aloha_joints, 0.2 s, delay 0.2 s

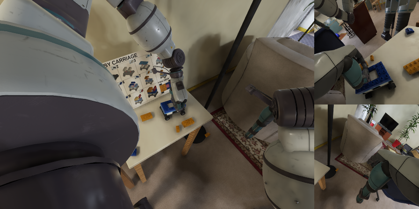R joints 57 9 -46 122 6 -115 49, 597 74 1000, 0 0 -100, 100 0 0, 119, tips 21 -14 152, 30 130 154, 6 130 155. L joints -35 117 9 109 -28 37 66, 467 395 831, 1 0 -100, 15 99 0, 0, tips 24 -48 132, 28 -65 134, 9 -54 85. Torso joints 496. Base. Head 58 53. Camera 144 63 1454, 31 51 -80, 85 -52 0
[-0.617, 2.043, 0.164, 1.902, -0.497, 0.653, 1.154, 0.00, 0.024, -0.048, 0.132, 0.028, -0.065, 0.134, 0.009, -0.054, 0.085, 0.990, 0.150, -0.802, 2.132, 0.100, -2.009, 0.852, 1.00, 0.021, -0.014, 0.152, 0.030, 0.130, 0.154, 0.006, 0.130, 0.155, 0.496, 0.000, 0.000, 0.000, 1.021, 0.930]

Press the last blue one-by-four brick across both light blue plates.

[-0.596, 2.044, 0.153, 1.911, -0.499, 0.657, 1.162, 0.00, 0.024, -0.044, 0.133, 0.027, -0.072, 0.136, 0.009, -0.054, 0.093, 0.989, 0.151, -0.802, 2.131, 0.100, -2.008, 0.852, 1.00, 0.021, -0.014, 0.152, 0.030, 0.130, 0.154, 0.006, 0.130, 0.155, 0.496, 0.000, 0.000, 0.000, 1.021, 0.930]
